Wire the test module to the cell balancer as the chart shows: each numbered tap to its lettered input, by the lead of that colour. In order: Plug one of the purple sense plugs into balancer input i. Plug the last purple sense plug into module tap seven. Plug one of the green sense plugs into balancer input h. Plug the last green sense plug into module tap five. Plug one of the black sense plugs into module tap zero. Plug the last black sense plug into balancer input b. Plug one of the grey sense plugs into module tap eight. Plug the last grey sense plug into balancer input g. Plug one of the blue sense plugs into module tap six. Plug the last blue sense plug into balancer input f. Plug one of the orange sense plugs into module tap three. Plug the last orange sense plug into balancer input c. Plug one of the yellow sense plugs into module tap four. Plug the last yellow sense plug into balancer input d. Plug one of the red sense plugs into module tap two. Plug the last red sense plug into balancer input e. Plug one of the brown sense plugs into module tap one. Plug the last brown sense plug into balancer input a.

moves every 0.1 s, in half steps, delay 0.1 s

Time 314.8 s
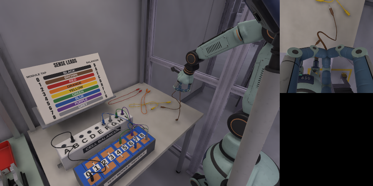C533 R566625453490596526592498540000t500493634i508505633m492504634e612516375

R470572455490480492500
R470572453490480494500
R468572453490478494500
R468574451488478495500
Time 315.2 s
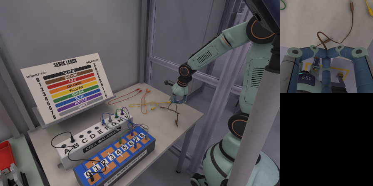C533 R560641442493598517584497554000t500493634i508505633m492504634e605518384

R466574451488478495500
R466572451490476492500
R466572447490476492500
R466572447492476494500
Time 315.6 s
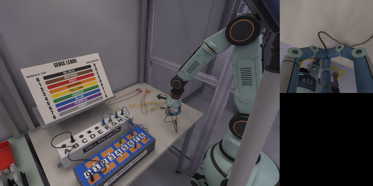C533 R552657432497600508573497568000t500493634i508505633m492504634e593522394

R466576447492476496500
R466574449492478496500
R472562457492482496500
R479546467494486498500
